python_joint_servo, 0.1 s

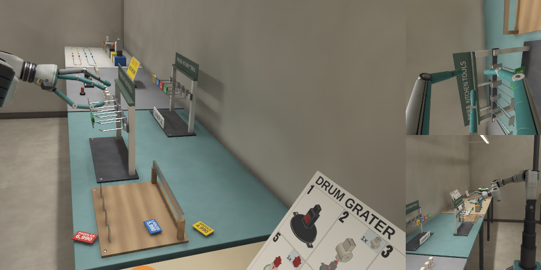R joints 74 22 -109 117 -7 -94 -38, 635 49 292, 96 4 -28, -26 57 -78, 62, tips 0 -37 200, 32 19 199, -32 19 200. Torso joints 488. Base. Camera 528 -1051 589, 37 86 -37, 93 -36 9
arm.servo_j([1.299, 0.391, -1.909, 2.048, -0.129, -1.634, -0.667])
arm.gripper.move(0.062)
arm.move_thumb(0.000, -0.037, 0.200)
arm.move_index(0.032, 0.019, 0.199)
arm.move_middle(-0.032, 0.019, 0.200)
torso.move(0.488)
base.move(0.000, 0.000, 0.000)

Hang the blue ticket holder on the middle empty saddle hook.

arm.servo_j([1.213, 0.564, -1.717, 2.159, 0.030, -1.528, -0.472])
arm.move_thumb(0.000, -0.037, 0.199)
arm.move_index(0.032, 0.018, 0.200)
arm.move_middle(-0.032, 0.018, 0.200)
